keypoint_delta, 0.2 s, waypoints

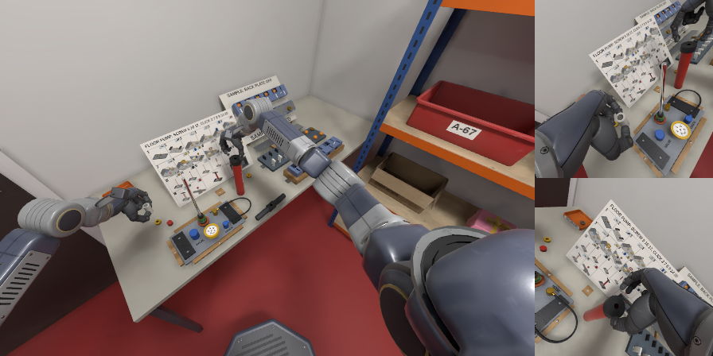R -128 496 578, 0 100 0, -81 0 58, 54, tips 15 12 125, 24 81 125, 6 81 125, -10 40 66, -21 39 60. L -355 516 330, 33 94 10, 29 0 -96, 5, tips 18 -32 106, 18 -60 108, 7 -45 63, -10 -42 57, -22 -41 51. Base. Camera 1498, 0 74 67, 100 0 0

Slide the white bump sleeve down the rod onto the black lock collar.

R501500500503501497495500503t500500500i500500500r500500500l500500500 L514454523500500507501500498t500493496i501509495m500500500r500500500l501500501 B500500500
